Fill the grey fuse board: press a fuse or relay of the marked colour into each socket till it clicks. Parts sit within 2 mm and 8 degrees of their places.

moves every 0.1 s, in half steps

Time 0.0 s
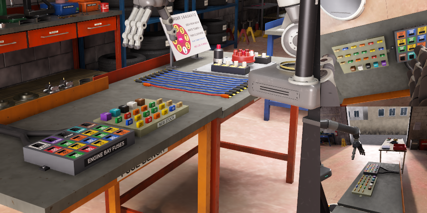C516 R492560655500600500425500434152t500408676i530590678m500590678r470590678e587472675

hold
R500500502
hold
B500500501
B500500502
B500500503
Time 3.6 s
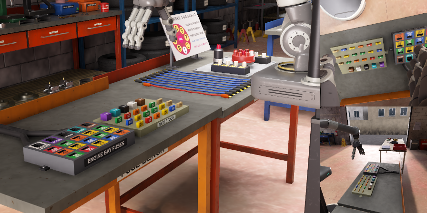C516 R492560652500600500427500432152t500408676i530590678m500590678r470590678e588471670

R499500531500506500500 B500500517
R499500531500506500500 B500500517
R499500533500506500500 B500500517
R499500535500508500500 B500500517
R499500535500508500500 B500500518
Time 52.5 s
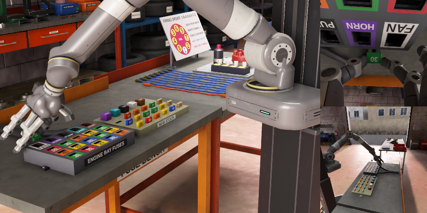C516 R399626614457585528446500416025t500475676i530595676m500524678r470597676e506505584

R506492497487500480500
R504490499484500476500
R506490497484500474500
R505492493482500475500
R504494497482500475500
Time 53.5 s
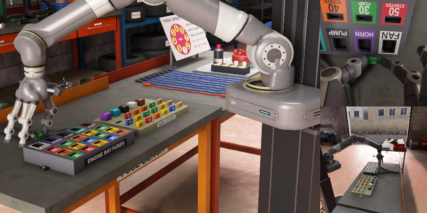C516 R403623612499600501445500416025t500475676i530595676m500524678r470597676e495515608

R502480500
R502482498
R500494500
hold
hold
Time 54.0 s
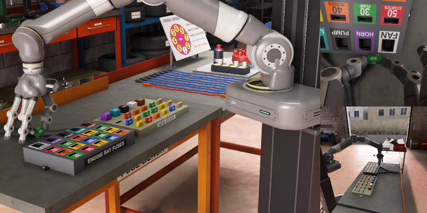C516 R403621612500600500445500416025t500475676i530595676m500524678r470597676e495516609

R502490500497500496500
R507482495493500495500
R521482480493500493500
R539486463495500493500
R552492447495500493500
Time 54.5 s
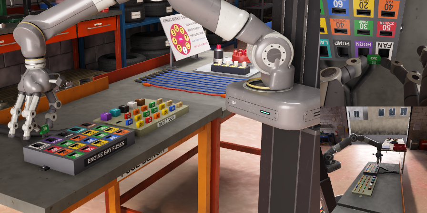C516 R409617606505600495445499416025t500475676i530595676m500524678r470597676e497513609

R563498439493500493500
R567500435493500491500
R567500435494500491500
R565502437495500493500
R560504442493500493500
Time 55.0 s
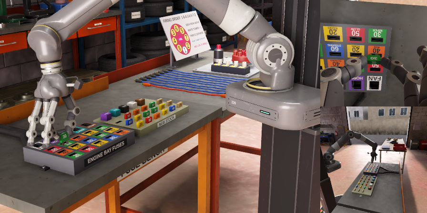C516 R427617588512599489445497416025t500475676i530595676m500524678r470597676e505502604

R544514459493500491500
R526524476493500491500
R512524488493500491500
R504514497493500493500
hold
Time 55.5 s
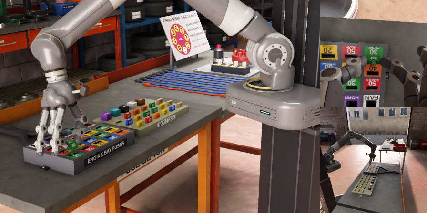C516 R433622583518597483445496417025t500475676i530595676m500524678r470597676e504503605

hold
hold
hold
R498502500
R498506498498500500500
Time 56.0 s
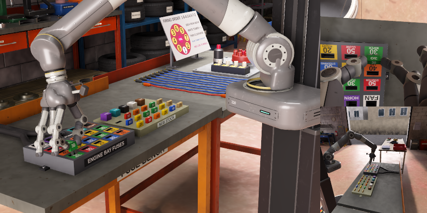C516 R433622583518597483445496417025t500475676i530595676m500524678r470597676e503503605

R500510498
R500512500
R502516500
R502520500
R500514500
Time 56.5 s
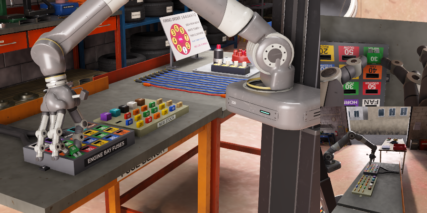C516 R432626583519597482445495417025t500476676i530595676m500524678r470597676e502505605

R500508500
hold
hold
hold
Rt500505499m500493498
Rt500499500m500499500
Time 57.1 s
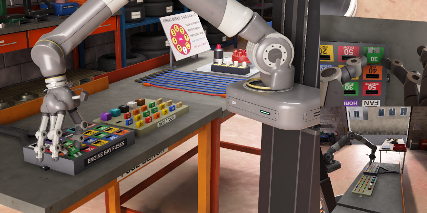C516 R432626583518597482445495417025t500475676i530595676m500524678r470597676e502505605

Rt500498500m500501500
Rt500497500m500502500
Rt500497500m500502500
hold
Rt500497500
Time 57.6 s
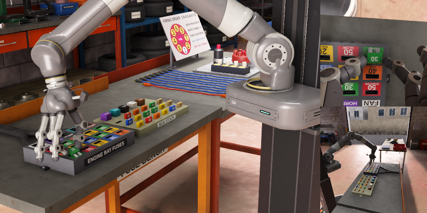C516 R432626583518597482445495417030t500474675i530595676m500527678r470597676e502505605

hold
Rt500497501m500499500
Rt500497501
R500498500t500497501
Rt500497501
R500496500503500504500i500502499r500502499
R502490500508500511500i500508496r500508496
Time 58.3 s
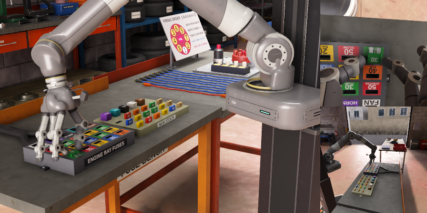C516 R432626583517597483445495417032t500471676i530595676m500526678r470597676e502505605

R504482497513500516500i500514492m500501500r500513492
R504470497513500518500i500517490r500516490
R504470497513500518500i500516490r500518488
R504480497513500518500i500514490r500515489
R504492497510500515500i500511491r500510492
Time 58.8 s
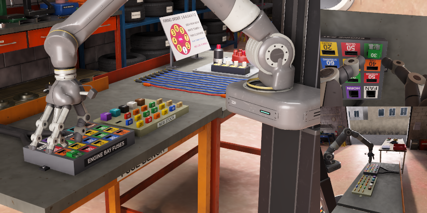C516 R433620583501600494446496416034t500470676i530616664m500527678r470619662e512494599

Ri500508493r500505495
Rr500503497
Ri500503498
hold
Rt500505500m500495500
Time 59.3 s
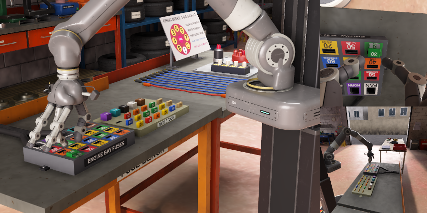C516 R433620583498600497446496416034t500470676i530625657m500527678r470624657e514493598

hold
Rt500506500m500495500
Rt500506500m500495500
Rt500505500m500495500
Rt500505500m500495500
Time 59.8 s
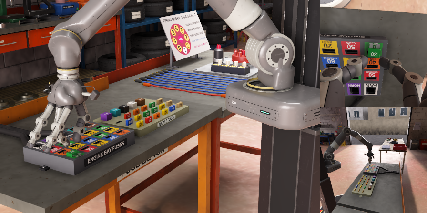C516 R433620583498600497446496416020t500477676i530625657m500520678r470624657e514493598

Rt500505500m500495500
Rt500505500m500495500
Rt500505500m500495500
Rt500505500m500495500
Rt500505500m500495500
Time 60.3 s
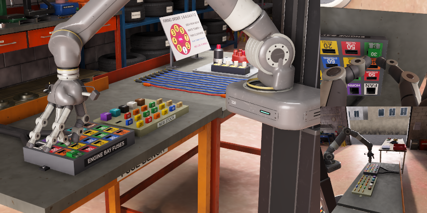C516 R433620583498600497446496416006t500484676i530625657m500513678r470624657e514493598

Rt500505500m500495500
Rt500505500m500495500
Rt500502499m500497499
Rt500510496i500498502m500486493r500496503
R500502500t500518492i500494505m500473486r500494505
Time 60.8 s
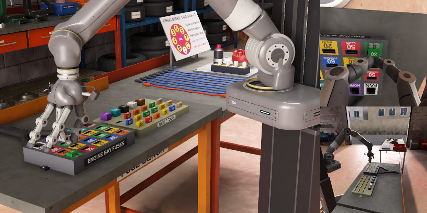C516 R433620583498600497446496416000t500489675i530624658m500508677r470622659e514493598

R500508500t500513495i500491508m500481491r500492506
R500512500t500506497i500491507m500490496r500492506
R500514500t500501499i500492506m500497499r500492506
R500514500t500500499i500492506m500497499r500492505
R502514502i500495504m500497499r500494504
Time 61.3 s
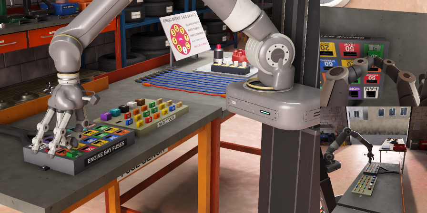C516 R433623583498600497446496416000t500488676i530612668m500508678r470611667e512494598

R502512502i500498501m500497499r500495503
R500512502i500503497r500499502
R500510502i500505496r500500501
R500508502i500508494m500498499r500501500
R500508502502500500500t500510495m500486493r500501499
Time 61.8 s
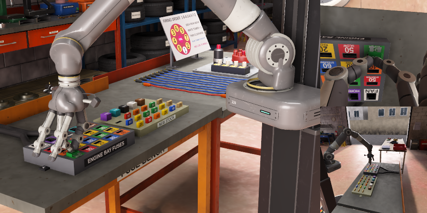C516 R433625583498600497446496416000t500488675i530611668m500508677r470609669e512495598

Rt500519491i500505496m500474485r500499500
R502508500t500523488i500501499m500468481r500496502
R502506500i500499501r500492505
R502500500i500499501r500492505
R502490500r500492505
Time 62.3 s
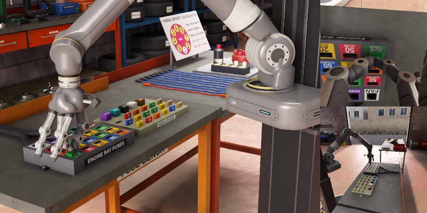C516 R433625583498600497446497416000t500490675i530609670m500506676r470602673e512495598

R500482500t500522489i500499500m500468481
R500478500r500496502
R500484500
Ri500495503r500499500
Ri500493504r500499500
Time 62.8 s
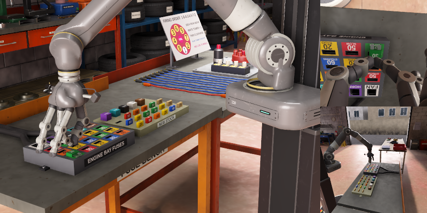C516 R433621583498600497446497416000t500490675i530606671m500507676r470597676e513493598

Ri500493504r500498500
Rt500519490i500494503m500471484r500495502
Rt500512494i500498501m500483491r500498501
Rt500492504i500506497m500502502r500508496
Rt500455510i500516490m500544510r500520489
Rt500423504i500520486m500575506r500520489
